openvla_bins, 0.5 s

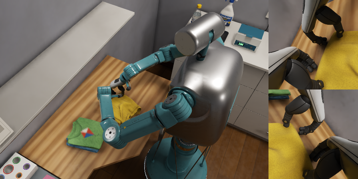R -100 29 1601, 11 66 74, -97 -10 24, 35, tips 15 22 124, 21 72 125, 4 72 125. L -176 94 1543, 2 75 66, 36 62 -70, 35, tips 15 -22 125, 21 -72 126, 4 -72 125. Base. Camera 1272, 4 -64 -76

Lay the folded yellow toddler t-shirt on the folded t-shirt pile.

129 130 130 128 128 128 93 128 128 128 128 128 128 128 128 128 128 130 129 128 128 128 92 128 128 128 128 128 128 128 128 128 128 128 128
